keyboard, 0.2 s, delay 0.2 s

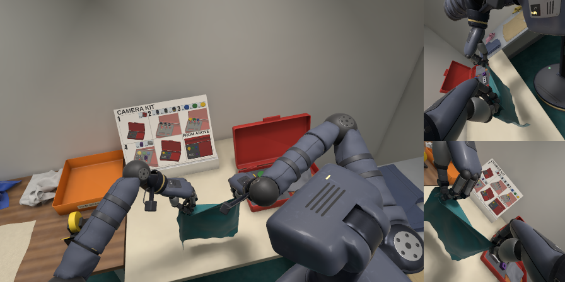R 39 719 557, 3 98 18, -43 -15 89, 0, tips 13 44 124, 21 52 126, 2 47 125, -13 47 122, -28 49 109. L -134 719 519, 0 100 0, -95 0 -30, 0, tips 15 -48 121, 22 -58 126, 3 -56 125, -13 -52 122, -28 -53 109. Base. Camera 977, -4 64 76, 100 7 0

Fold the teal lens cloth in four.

R> a2 f14 w9 j1 L> f17 w6
